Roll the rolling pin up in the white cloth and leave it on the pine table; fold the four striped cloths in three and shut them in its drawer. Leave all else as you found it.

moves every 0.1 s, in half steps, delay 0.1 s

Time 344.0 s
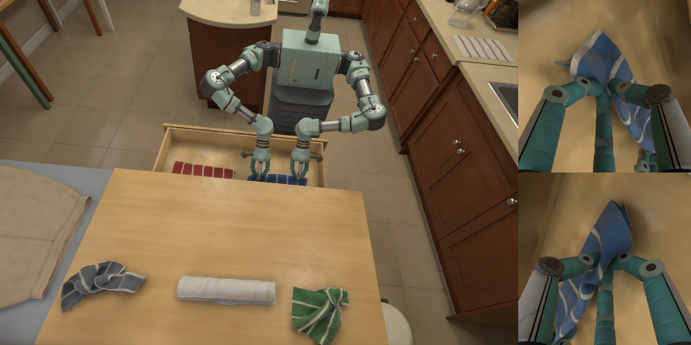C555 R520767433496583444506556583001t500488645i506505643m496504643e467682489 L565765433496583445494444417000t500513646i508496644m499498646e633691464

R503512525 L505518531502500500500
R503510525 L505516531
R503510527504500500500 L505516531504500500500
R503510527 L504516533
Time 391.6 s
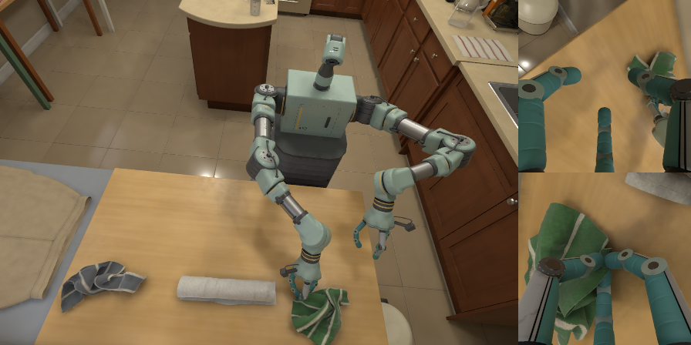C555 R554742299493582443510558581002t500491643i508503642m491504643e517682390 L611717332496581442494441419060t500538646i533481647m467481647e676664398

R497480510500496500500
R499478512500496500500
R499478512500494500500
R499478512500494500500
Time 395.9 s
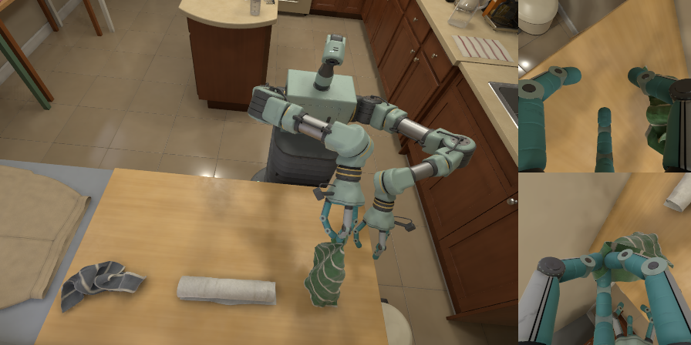C555 R564659319495569428505573569002t500491643i508503642m491504643e517633410 L611717332496581442494441419060t500538646i533481647m467481647e676664398

R495414528492500501500
R495416528492500501500
R495428524
R494440519494500499500
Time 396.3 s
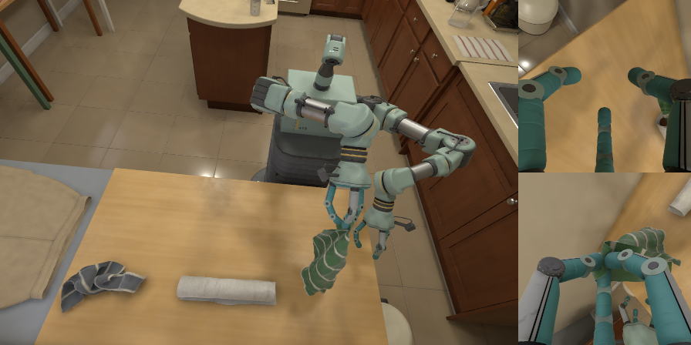C555 R564646323494566425505575565002t500491643i508503642m491504643e518628414 L611717332496581442494441419060t500538646i533481647m467481647e676664398

R494462513
hold
hold
hold
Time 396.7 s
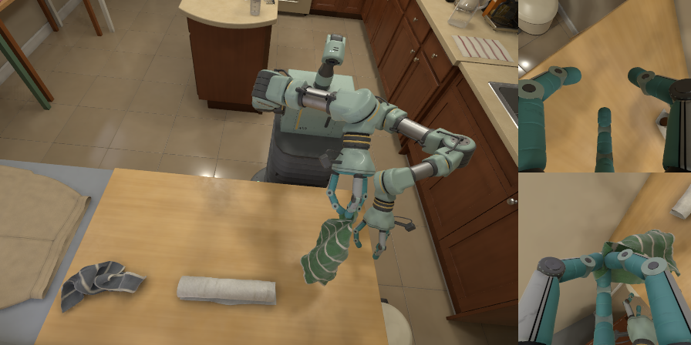C555 R563640324495564424505577564002t500491643i508503642m491504643e518626416 L611717332496581441494441419060t500538646i533481647m467481647e676664398

hold
hold
hold
hold
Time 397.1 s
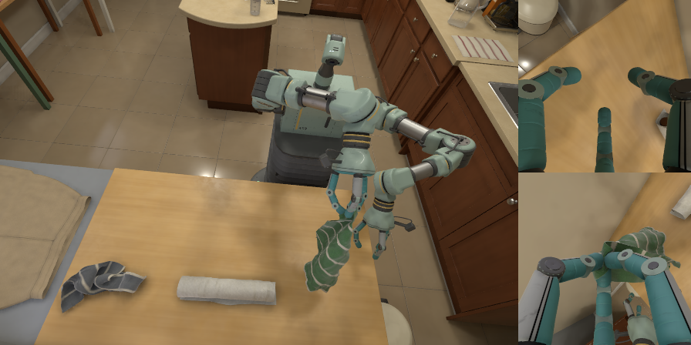C555 R563640324495564423505577564002t500491643i508503642m491504643e518626416 L611717332496581442494441419060t500538646i533481647m467481647e676664398

hold
hold
hold
hold
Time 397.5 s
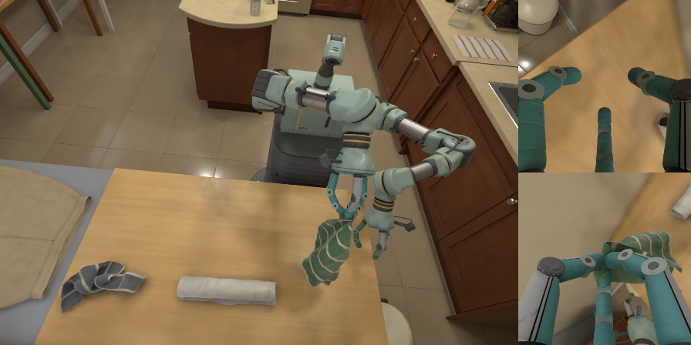C555 R563640324495564423505577564002t500491643i508503642m491504643e518626416 L611717332496581442494441419060t500538646i533481647m467481647e676664398

hold
hold
hold
hold
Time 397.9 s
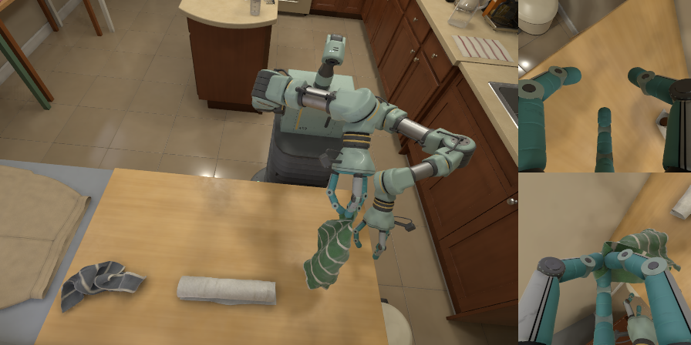C555 R563640324495564423505577564002t500491643i508503642m491504643e518626416 L611717332496581442494441419060t500538646i533481647m467481647e676664398

hold
hold
hold
hold
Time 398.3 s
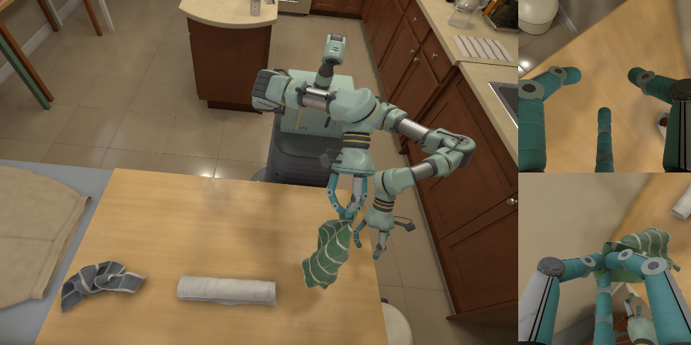C555 R563640324495564423505577564002t500491643i508503642m491504643e518626416 L611717332496581442494441419060t500538646i533481647m467481647e676664398

hold
hold
hold
hold
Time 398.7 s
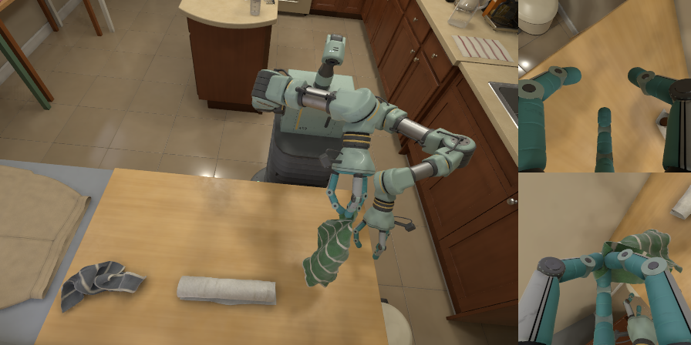C555 R563640324495564423505577564002t500491643i508503642m491504643e518626416 L611717332496581442494441419060t500538646i533481647m467481647e676664398

hold
hold
hold
hold
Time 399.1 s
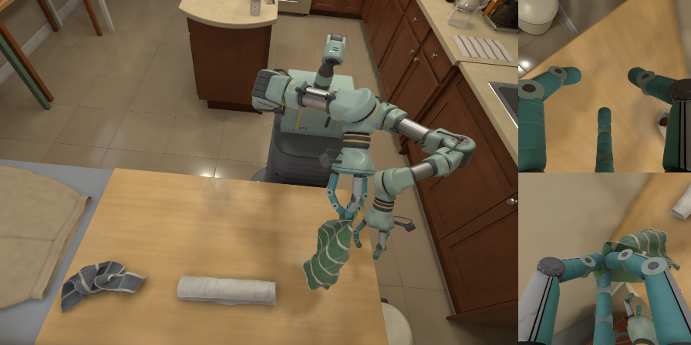C555 R563640324495564423505577564002t500491643i508503642m491504643e518626416 L611717332496581442494441419060t500538646i533481647m467481647e676664398

hold
hold
hold
hold
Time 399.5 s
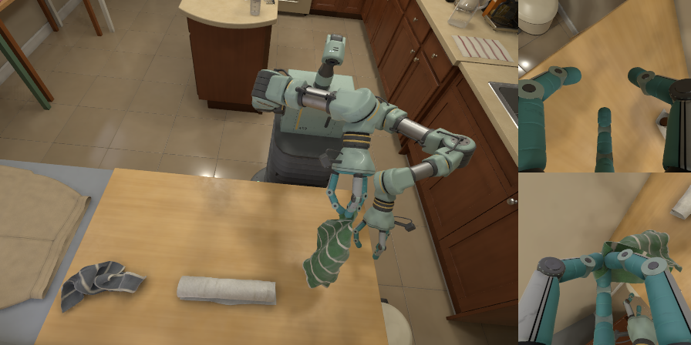C555 R563640324495564423505577564002t500491643i508503642m491504643e518626416 L611717332496581442494441419060t500538646i533481647m467481647e676664398

hold
hold
hold
hold
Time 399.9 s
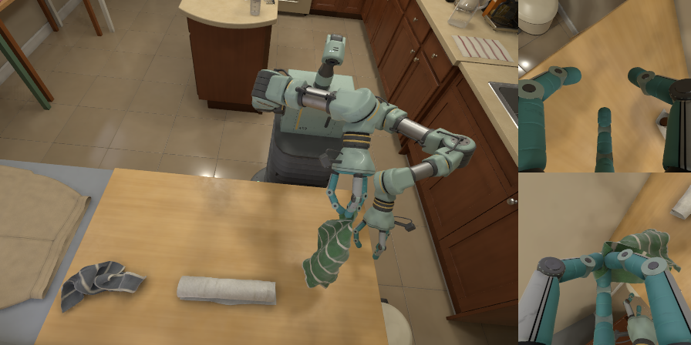C555 R563640324495564423505577564002t500491643i508503642m491504643e518626416 L611717332496581442494441419060t500538646i533481647m467481647e676664398

hold
hold
hold
B498499500
B491493500
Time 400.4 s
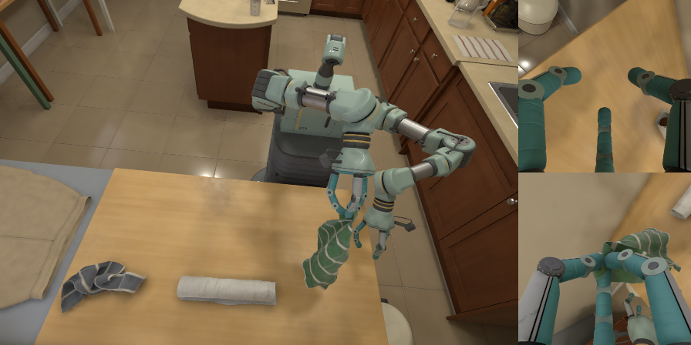C555 R563640324495564423505577564002t500491643i508503642m491504643e518626416 L611717332496581442494441419060t500538646i533481647m467481647e676664398

B480484500
B468474500
B459466500
B452461500
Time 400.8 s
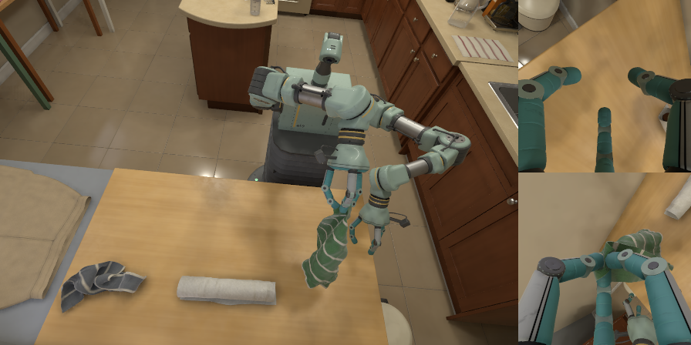C555 R558641333494564424505576564002t500491643i508503642m491504643e509625428 L605718341496581442494442419060t500538646i533481647m467481647e668663410

B450460500
B452462500
B459466500
B468473500
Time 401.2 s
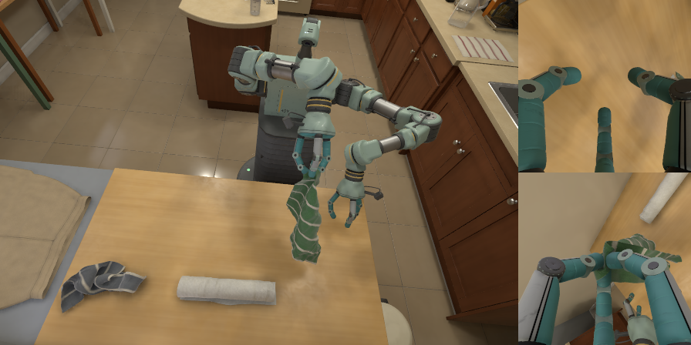C555 R542639356495564423505577564002t500491643i508503642m491504643e496626448 L590716363496581441494441419060t500538646i533481647m467481647e654664430

B479482500
B490492500
hold
hold
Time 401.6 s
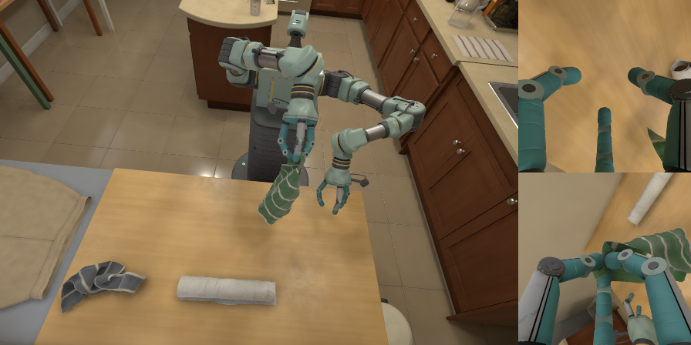C555 R535640363495564423505577564002t500491643i508503642m491504643e492626454 L584717371496581441494441419060t500538646i533481647m467481647e649664436

hold
hold
hold
R493494507500500500500
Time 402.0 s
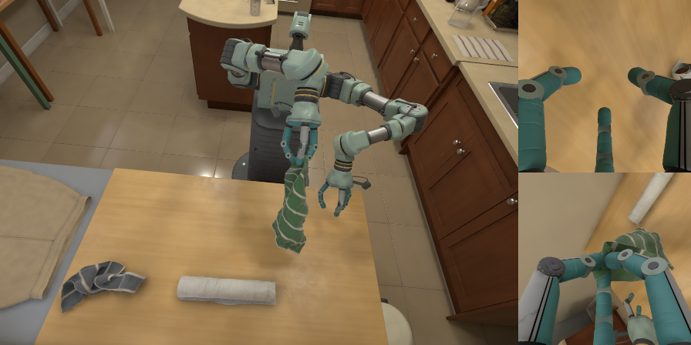C555 R538640362494564424505577564002t500491643i508503642m491504643e492626454 L585718369496581442494442419060t500538646i533481647m467481647e650664436

R498498502
hold
hold
hold
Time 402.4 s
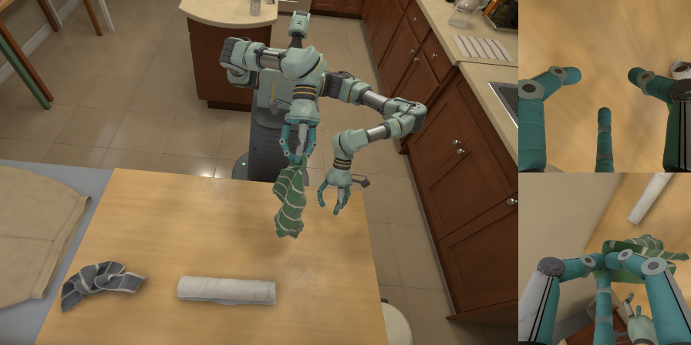C555 R537640362494564424505577564002t500491643i508503642m491504643e493626454 L585717370496581442494441419060t500538646i533481647m467481647e650664436

hold
hold
hold
L495492509497494506500
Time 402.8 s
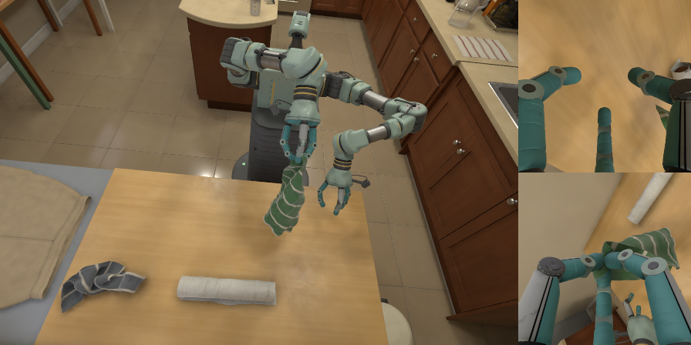C555 R537640362494564424505577564002t500491643i508503642m491504643e492626454 L585717370496581441494441419060t500538646i533481647m467481647e650664436

L492484519497488512500
L484472532494480519500
L479464542493472525500
L473458547491468529500
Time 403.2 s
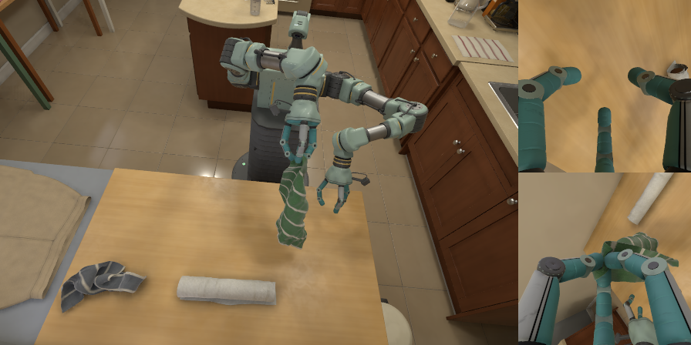C555 R537640362494564424505576564002t500491643i508503642m491504643e493626454 L584716372495580440501440420060t500538646i533481647m467481647e651664437

L469458547490464531500
L467458547490464533500
L463460544490464533500
L461460542490464533500
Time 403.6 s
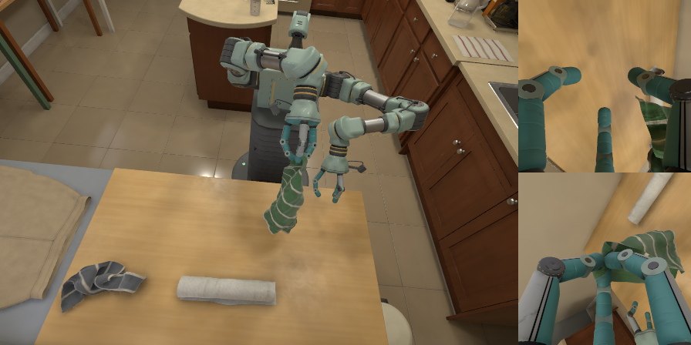C555 R537640362494564424505577564002t500491643i508503642m491504643e493626454 L579709379494575434528438427060t500538646i533481647m467481647e650662437

L459460540490464533500
L458462536490464533500
L456464533490466533500
L452464529490466535500
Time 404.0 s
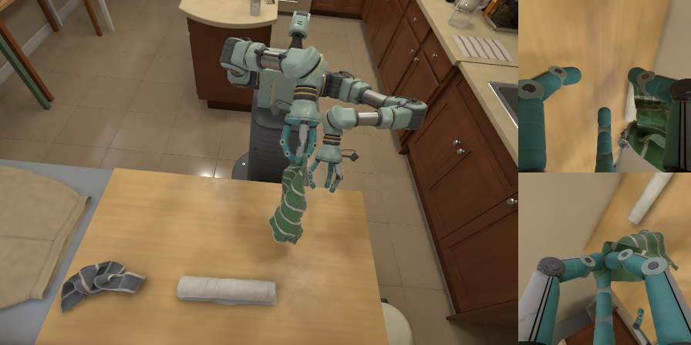C555 R537640362494564424505577564002t500491643i508503642m491504643e493626454 L574704384494571430550441436060t500538646i533481647m467481647e647660436

L451466525490468535500
L449466522492468537500
L447468520492470539500e454490483
L443468520492472539500e449482486
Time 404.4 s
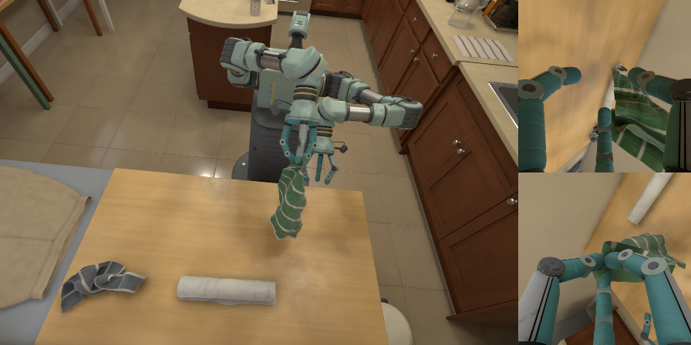C555 R537640362494564424505577564002t500491643i508503642m491504643e493626454 L566698388494565425573451452060t500538646i533481647m467481647e638657433

L441468520492472539500e445470492
L437470519492472539500e440466493
L436470517490472539500e434464495
L434472517490472539500e430472492
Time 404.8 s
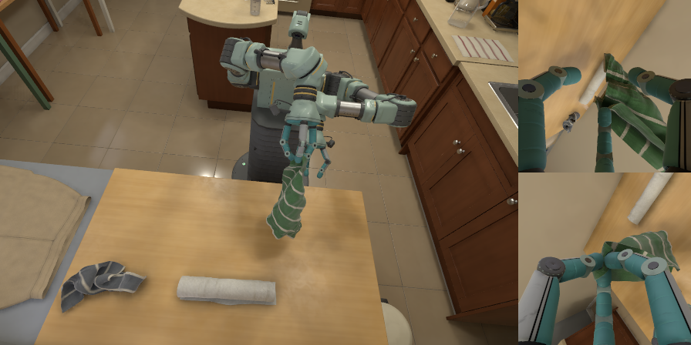C555 R537640362494564424505576564002t500491643i508503642m491504643e493626454 L558694390492561421586465464060t500538646i533481647m467481647e632653432

L432472516490472539500e425480490
L430474516491472541500e421490489
L428474514492472539500
L436478511492476535500
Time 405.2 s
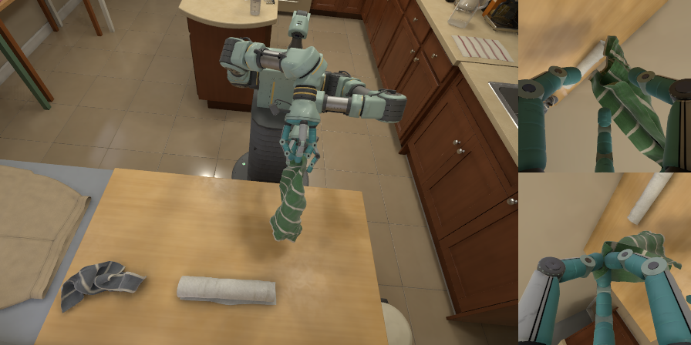C555 R537640362494564424505577564002t500491643i508503642m491504643e493626454 L546689393492554416597485482060t500538646i533481647m467481647e617648430

L447482508493482527500
L467488506496488518500
hold
hold
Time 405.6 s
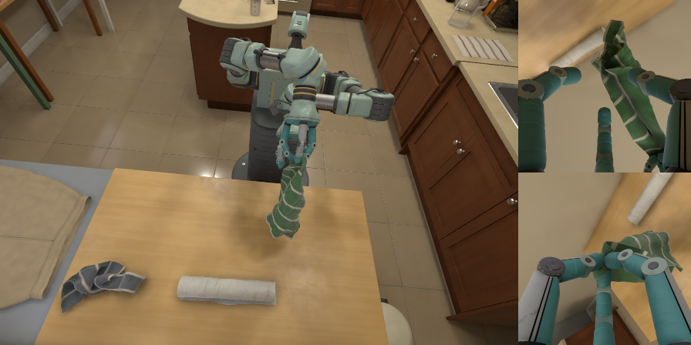C555 R537640362494564424505576564002t500491643i508503642m491504643e493626454 L539687393493550414600499492060t500538646i533481647m467481647e610648430

hold
L500496502
hold
hold
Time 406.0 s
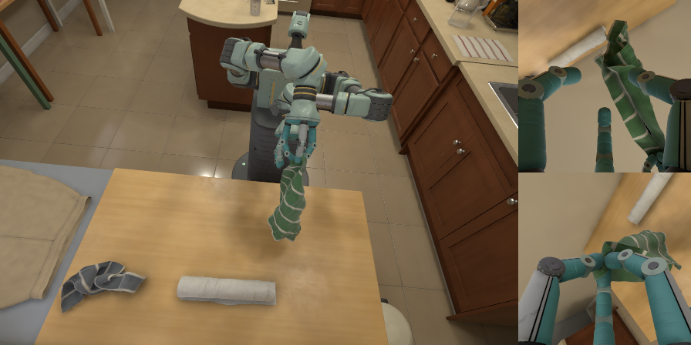C555 R537640362494564424505577564002t500491643i508503642m491504643e493626454 L538687393494550414600500493060t500538646i533481647m467481647e609648430

hold
hold
hold
hold
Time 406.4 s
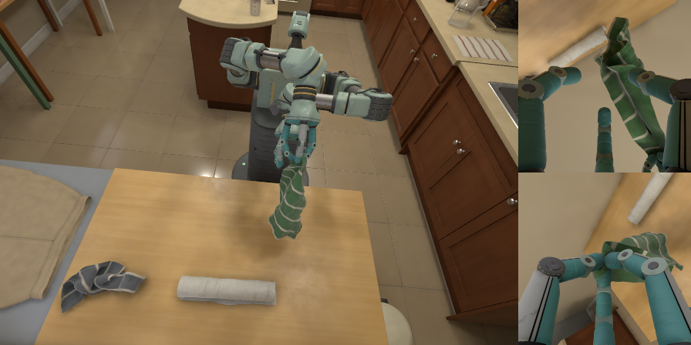C555 R537640362494564424505577564002t500491643i508503642m491504643e493626454 L538686393494550414600500493060t500538646i533481647m467481647e609648430

hold
hold
hold
hold
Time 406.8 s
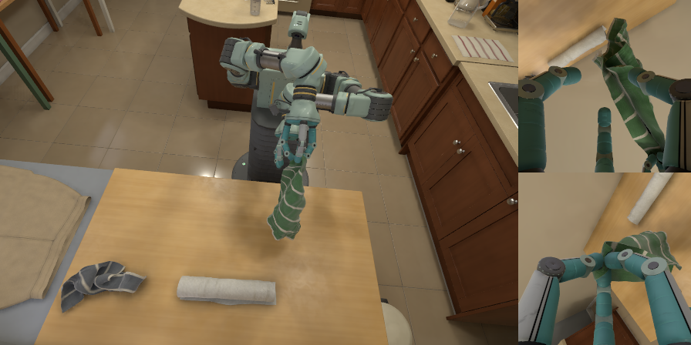C555 R537640362494564424505577564002t500491643i508503642m491504643e493626454 L538686393494550414600500493060t500538646i533481647m467481647e609648430

hold
hold
hold
hold
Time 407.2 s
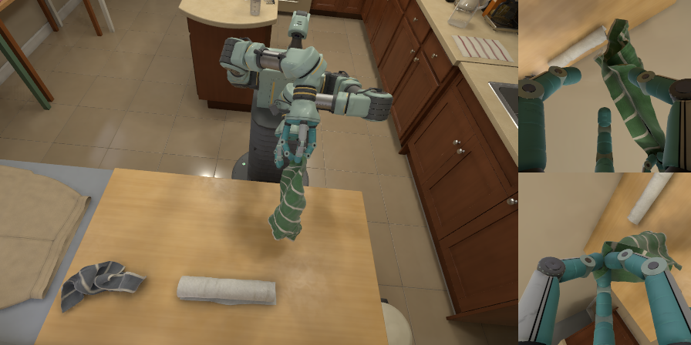C555 R537640362494564424505577564002t500491643i508503642m491504643e493626454 L538686393494550414600500493060t500538646i533481647m467481647e609648430

hold
hold
hold
hold
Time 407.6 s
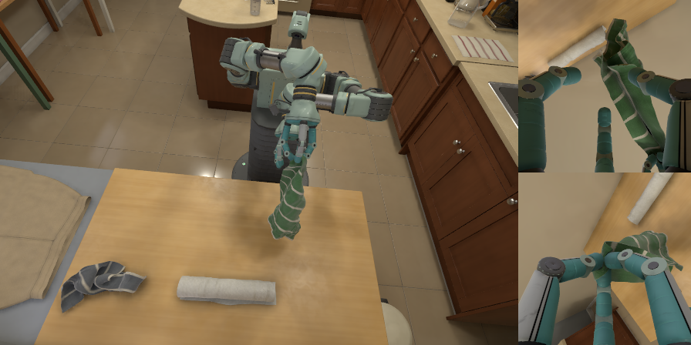C555 R537640362494564424505577564002t500491643i508503642m491504643e493626454 L538686393494550414600500493060t500538646i533481647m467481647e609648430

hold
hold
hold
hold
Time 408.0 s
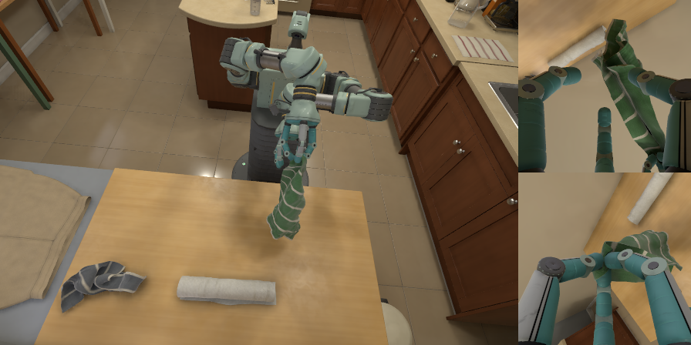C555 R537640362494564424505577564002t500491643i508503642m491504643e493626454 L538686393494550414600500493060t500538646i533481647m467481647e609648430

hold
hold
hold
hold
